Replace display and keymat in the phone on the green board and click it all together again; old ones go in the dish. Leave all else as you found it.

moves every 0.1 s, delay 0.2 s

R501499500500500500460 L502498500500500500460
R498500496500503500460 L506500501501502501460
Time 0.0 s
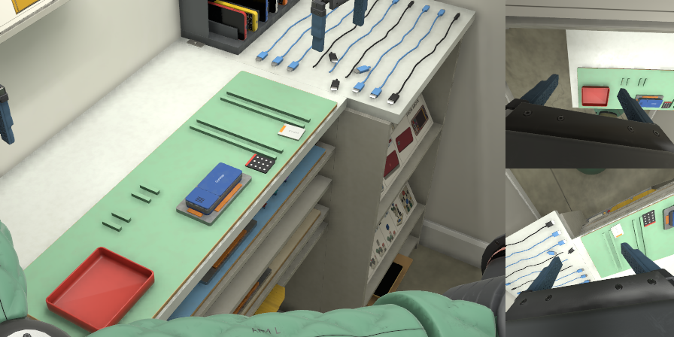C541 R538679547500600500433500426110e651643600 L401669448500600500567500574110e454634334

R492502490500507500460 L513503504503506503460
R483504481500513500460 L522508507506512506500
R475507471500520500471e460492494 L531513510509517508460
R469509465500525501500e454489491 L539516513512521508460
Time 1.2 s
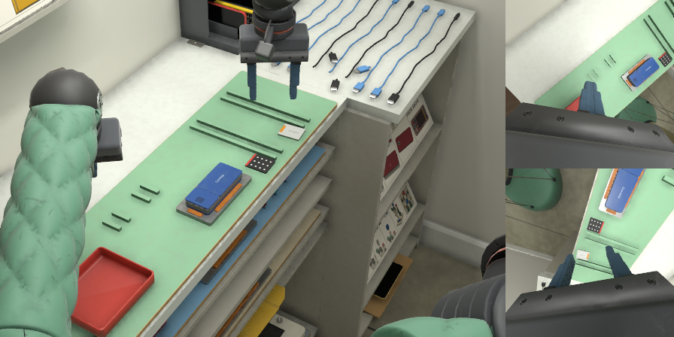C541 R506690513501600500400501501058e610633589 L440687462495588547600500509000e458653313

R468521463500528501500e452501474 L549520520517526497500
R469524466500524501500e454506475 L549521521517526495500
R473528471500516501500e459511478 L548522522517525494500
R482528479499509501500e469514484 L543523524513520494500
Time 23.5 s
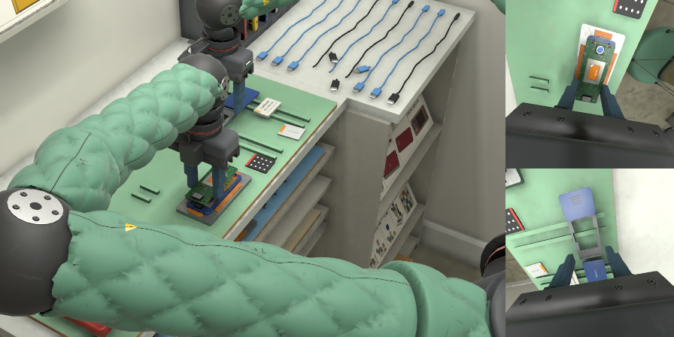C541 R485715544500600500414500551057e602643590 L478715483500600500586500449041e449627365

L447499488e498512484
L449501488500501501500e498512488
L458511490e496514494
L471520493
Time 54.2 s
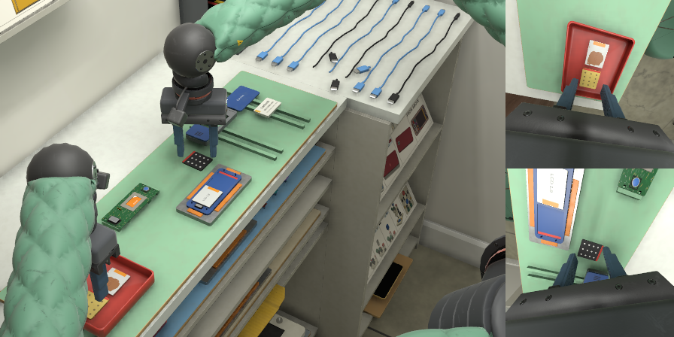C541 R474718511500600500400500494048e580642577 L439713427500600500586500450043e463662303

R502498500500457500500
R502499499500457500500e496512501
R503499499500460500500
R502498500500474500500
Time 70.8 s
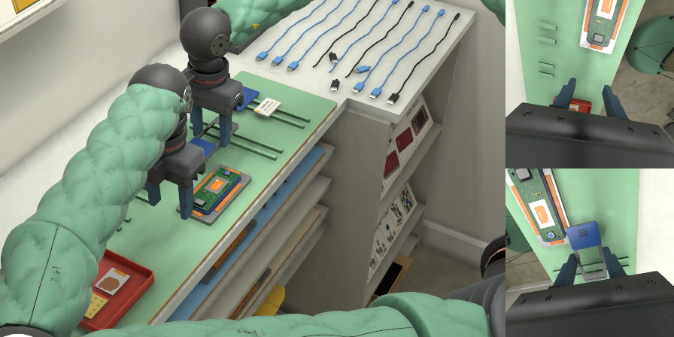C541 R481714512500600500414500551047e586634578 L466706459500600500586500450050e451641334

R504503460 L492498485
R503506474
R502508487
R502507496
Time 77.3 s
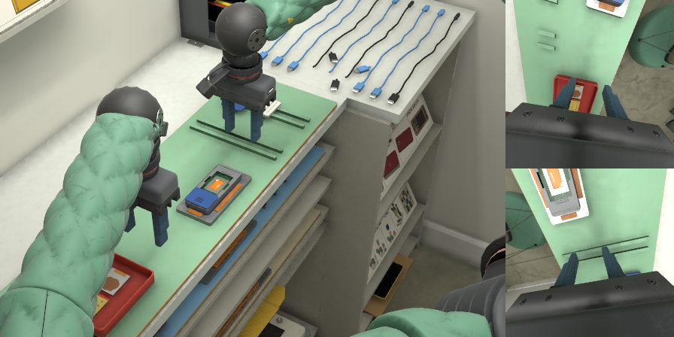C541 R496714522500600500414500552044e600634585 L458706447500600500586500450050e455648322

R521500548e531509514
R518501544
R513505531
R508509519
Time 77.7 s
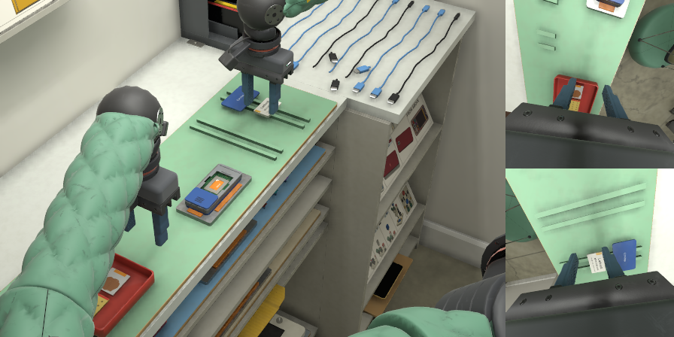C541 R504714542500600500414500552044e617636593 L459706447500600500586500450050e455648321

R504507507
R502502502
hold
hold
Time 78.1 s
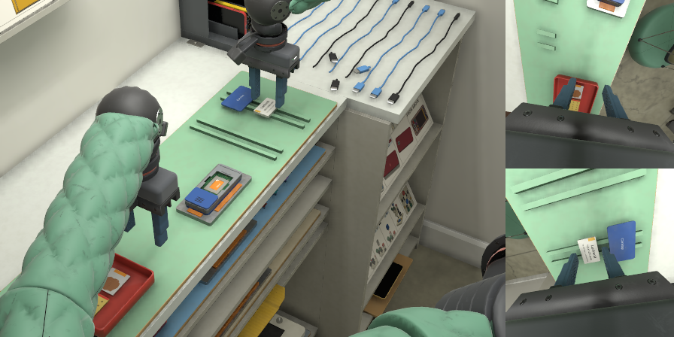C541 R507717550500600500414500552044e623640595 L458706447500600500586500450050e455648321

hold
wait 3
R501502499
R501506499
R501508499
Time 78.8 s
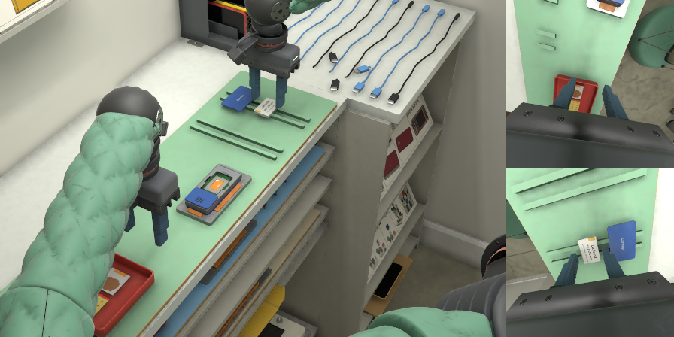C541 R507717550500600500414500552044e623640595 L458706447500600500586500450050e455648321

R501506500
hold
R501500500
R501499500500500501481
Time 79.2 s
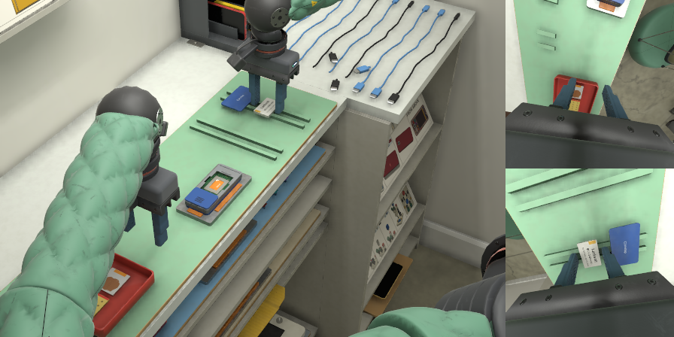C541 R507720549500600500414500552044e622641596 L458706447500600500586500450050e455648321

hold
hold
hold
hold
hold
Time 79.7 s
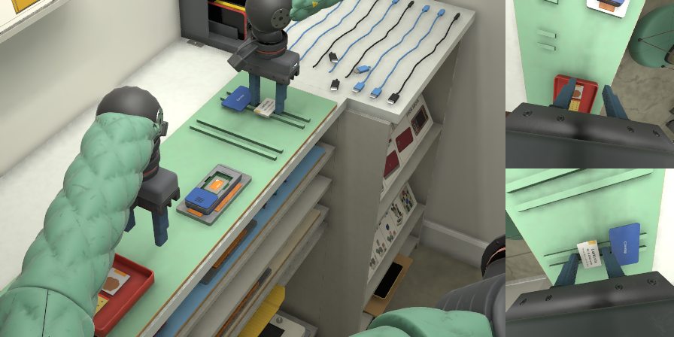C541 R507720549500600500414500552044e622641596 L458706447500600500586500450050e455648321

hold
hold
R501499500500500500492
hold
R501500500
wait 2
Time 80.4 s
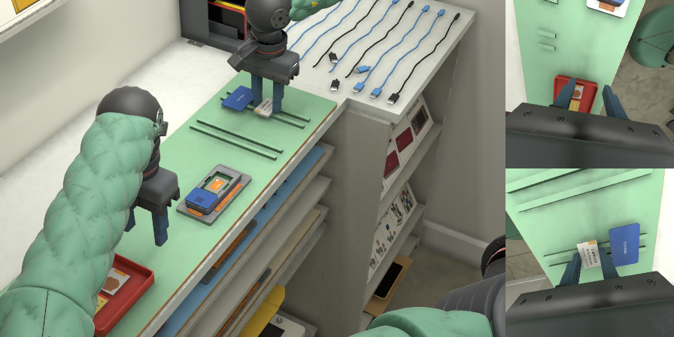C541 R506720549500600500414500552033e622641596 L458706447500600500586500450050e455648321

R502490500
R501482498
R496480487
R491485474e477491491
R486491461e467491487
R483496453e461494485
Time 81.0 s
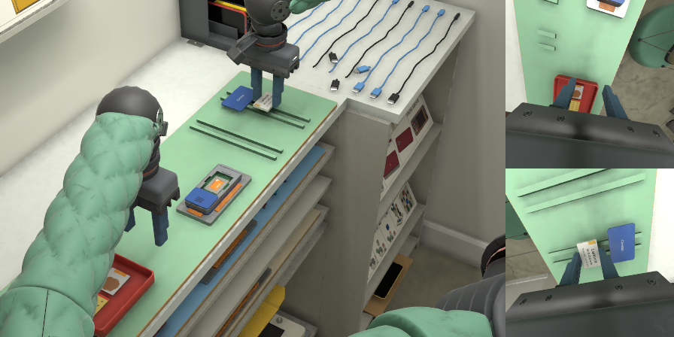C541 R506716547500600500414500552033e621639595 L458706447500600500586500450050e455648321

R483499451e458499484
R482499450e458497482
R482499449
R482499449
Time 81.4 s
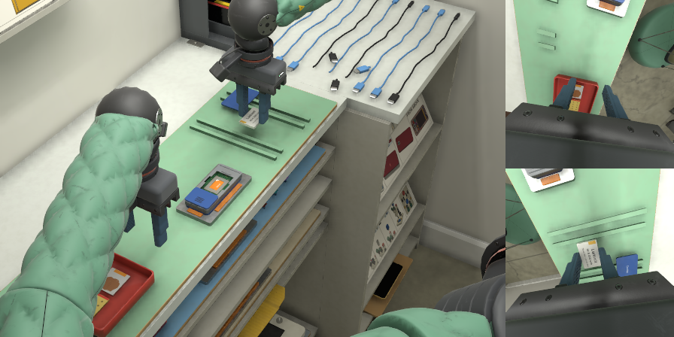C541 R499713529500600501414500552033e608635589 L458706447500600500586500450050e455648321

R482498448
R482498449e457498474
R483499453
R486500459
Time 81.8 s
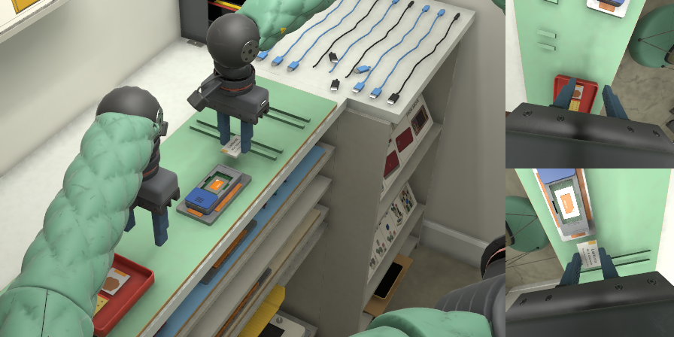C541 R490714508500600500414500552033e591633580 L458706447500600500586500450050e455648322

R491502474
R496503486
R500502495
hold
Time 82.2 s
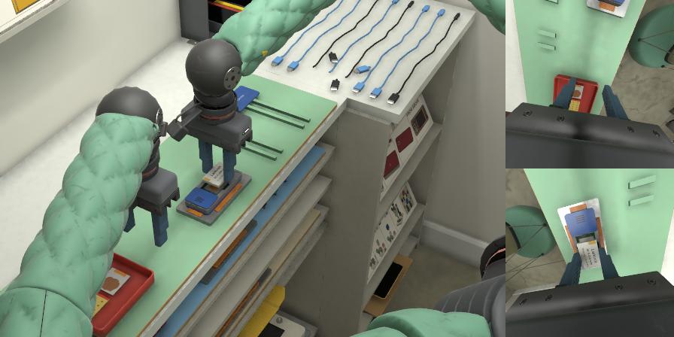C541 R484714491500600501414500552033e578632571 L458706447500600500586500450050e454648322

hold
R501500500
R501503500
R501504500
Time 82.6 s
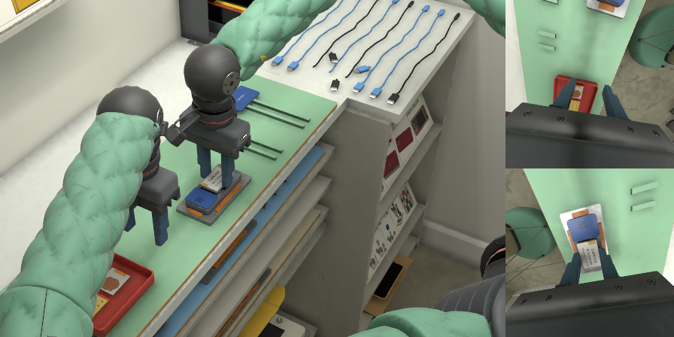C541 R484715490500600500414500552033e577632571 L458706447500600500586500450050e455648322

R501504501
hold
R502501501
R502501501
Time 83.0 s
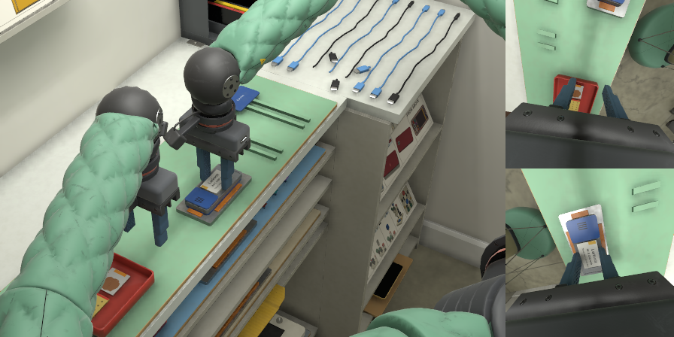C541 R483717490500600500414500552033e577633571 L458706447500600500586500450050e455648322

hold
hold
R502499501
R502498501
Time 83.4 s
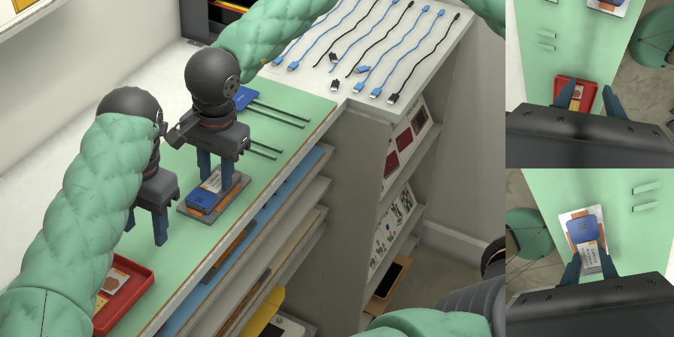C541 R483717490499600500414500552033e577633571 L458706447500600500586500450050e454648322

R501496500
R501494499
hold
hold
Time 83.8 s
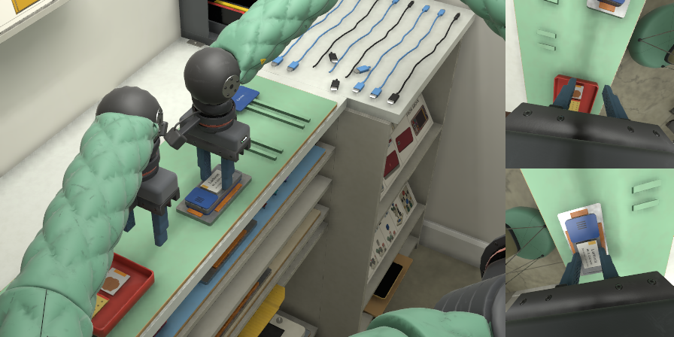C541 R484717490500600500414500552033e577633571 L458706447500600500586500450050e455648322

hold
R501499500501500500500
R501500500502500499500
R502502500
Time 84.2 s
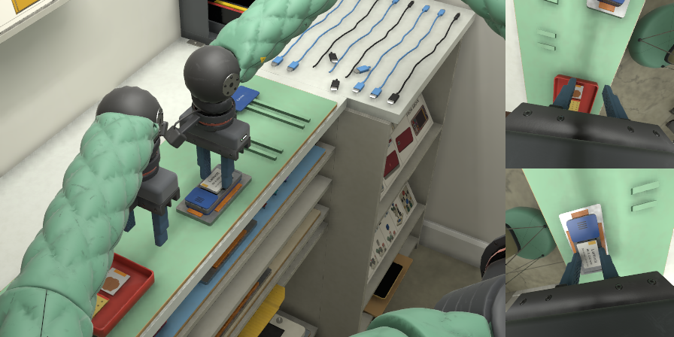C541 R484716490500600500414500552033e577633571 L458706447500600500586500450050e455648322

R502503500501500500500
R502502501
hold
hold
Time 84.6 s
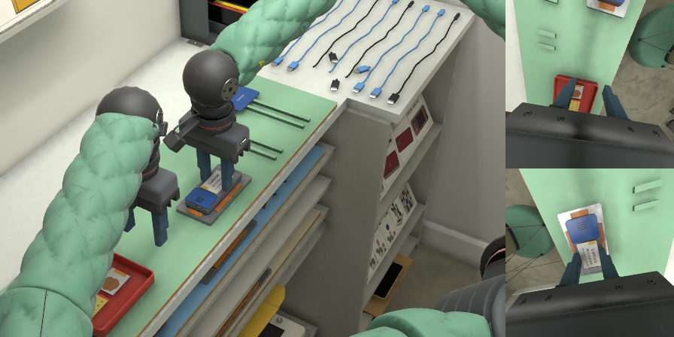C541 R484717490500600502414499552033e576632570 L458706447500600500586500450050e455648322

hold
R501499500500500500510
R501499500500500500509
hold
hold
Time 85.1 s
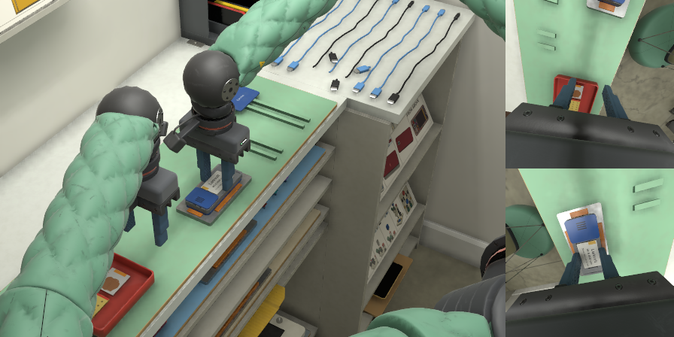C541 R484717490501600502414499552043e576633570 L458706447500600500586500450050e455648322

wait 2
R502493500
R502489503500500500516
R503488515e508498505
R505491530e516500512
R508495544
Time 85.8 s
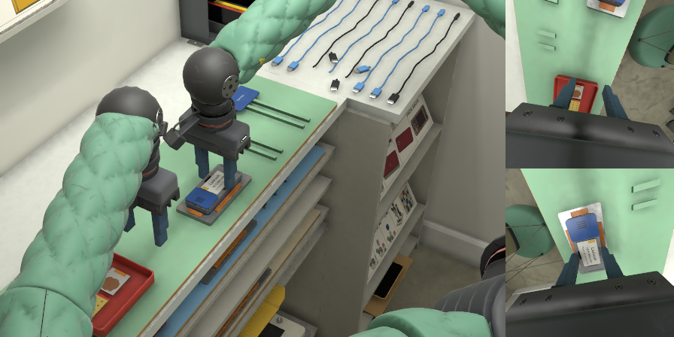C541 R484716490501600502414499552042e577632570 L458706447500600500586500450050e455648322

R509498551499500500500
R509499554
R508499555
R508498555500500501500e527509518
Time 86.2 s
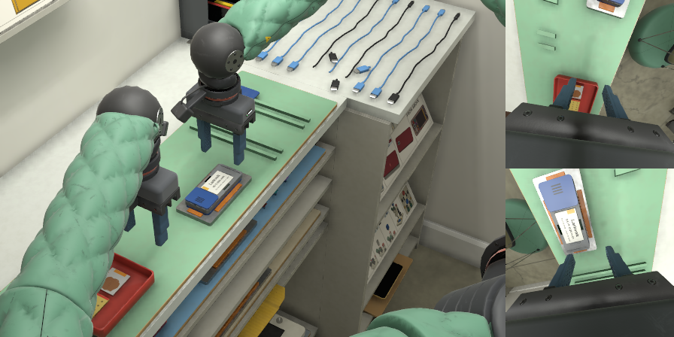C541 R486714507501600502414500552058e587632578 L459706447500600500586500450050e454648322

R509498556e527509517
R510498555e525510515
R510500556500500500500e522512514
R508500553e520512512
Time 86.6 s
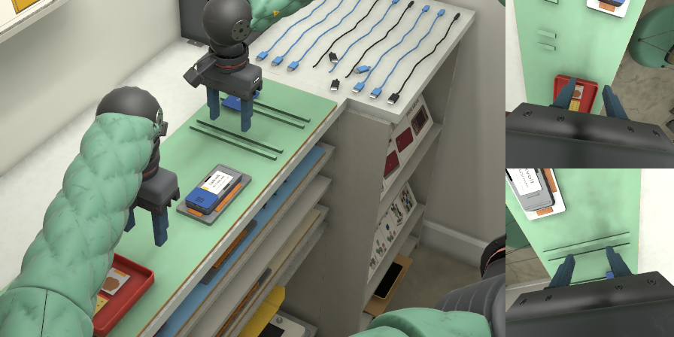C541 R489713530500600501414499552058e601635586 L458706447500600500586500450050e455648321

R508501549e516512510
R506507533500500500500e508513507
R503510518e501511504
R502508507
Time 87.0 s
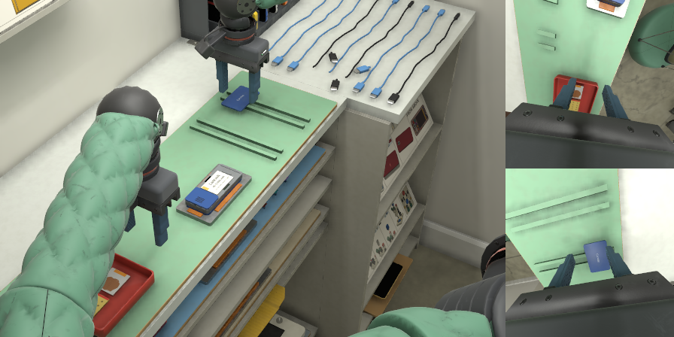C541 R493714553500600500414500552058e612639592 L458706447500600500586500450050e455648321

hold
hold
hold
R501502500
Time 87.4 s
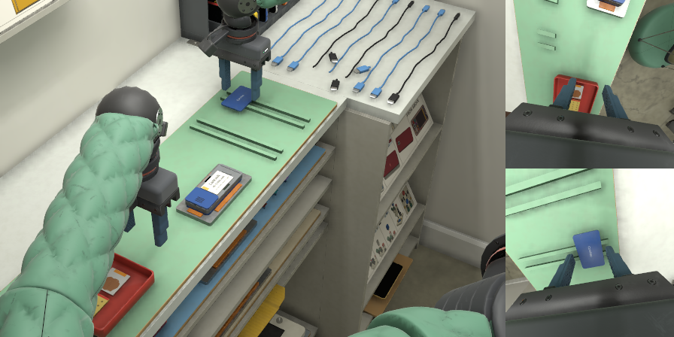C541 R493718558500600500414500552058e613641593 L458706447500600500586500450050e455648321

R501506500
R501508500
R501506500
R501503500
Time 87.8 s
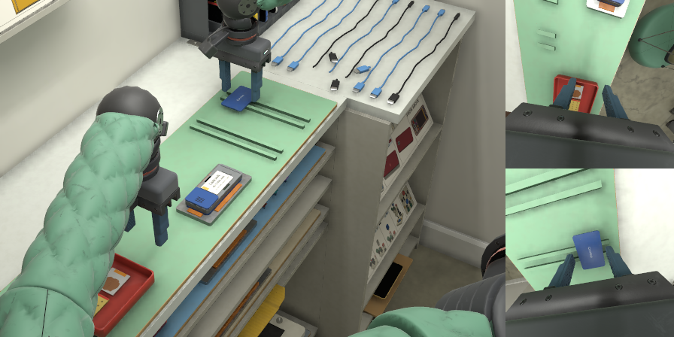C541 R493719557500600500414500552058e613642593 L458706447500600500586500450050e455648321

hold
R501499500500500500481
hold
hold
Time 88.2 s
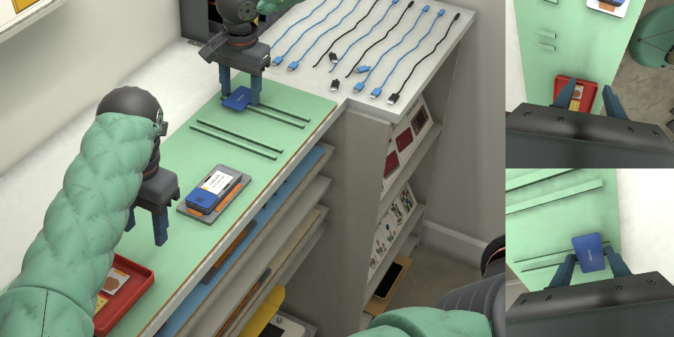C541 R493721557500600500414500552058e613643594 L458706447500600500586500450050e455648321

hold
hold
R501499500
R501500500
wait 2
R502491500
R501481498
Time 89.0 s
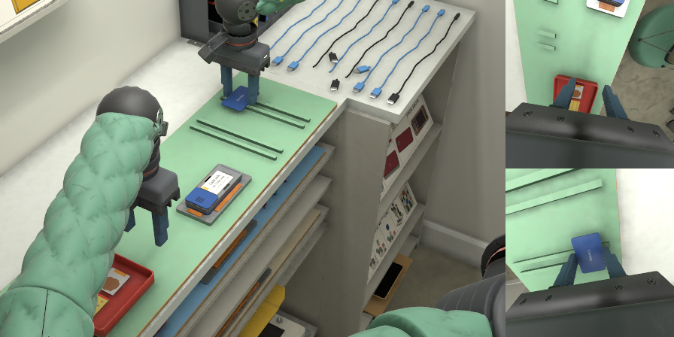C541 R493721557500600500414500552047e612643594 L458706447500600500586500450050e455648321

R500478487
R498482472
R496490458e478492489
R495496450e473493487
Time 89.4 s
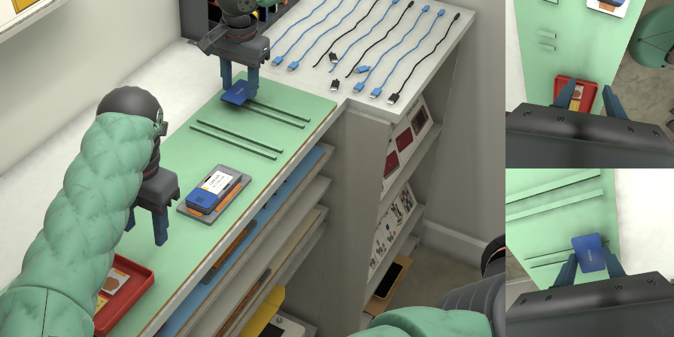C541 R493715554500600500414500552047e613641593 L458706447500600500586500450050e455648321

R494499445e469496486
R494498444e468497485
R495498444e467496483
R495498445e466496481
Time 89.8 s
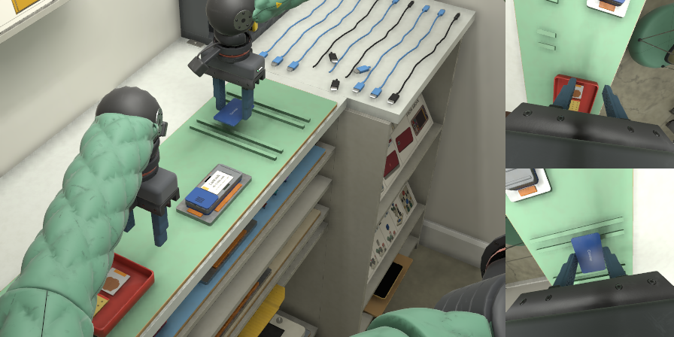C541 R490714533500600501414500552047e604636588 L458706447500600500586500450050e455648321

R495498443
R494499444
R495500447
R496501454
